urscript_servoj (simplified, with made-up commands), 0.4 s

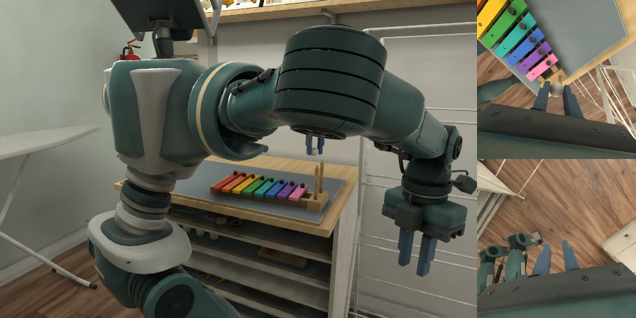R joints 65 124 -85 127 -88 70 15, 189 -500 125, 0 0 -100, -21 -98 0, 23. L joints 83 -4 -75 63 -103 101 -56, 498 -70 181, -1 -1 -100, 86 -51 -1, 26. Torso joints 355. Base. Camera -348 -666 460, 63 72 -29, 75 -66 -2
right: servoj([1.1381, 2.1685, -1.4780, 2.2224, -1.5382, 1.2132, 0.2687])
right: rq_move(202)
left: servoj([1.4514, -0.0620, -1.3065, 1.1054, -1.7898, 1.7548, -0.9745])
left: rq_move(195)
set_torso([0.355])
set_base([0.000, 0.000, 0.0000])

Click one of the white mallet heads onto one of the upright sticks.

right: servoj([1.1383, 2.1686, -1.4785, 2.2220, -1.5371, 1.2129, 0.2677])
left: servoj([1.4716, -0.1494, -1.3112, 0.9890, -1.7956, 1.7348, -1.0008])
left: rq_move(217)
set_base([0.000, 0.000, -0.0001])
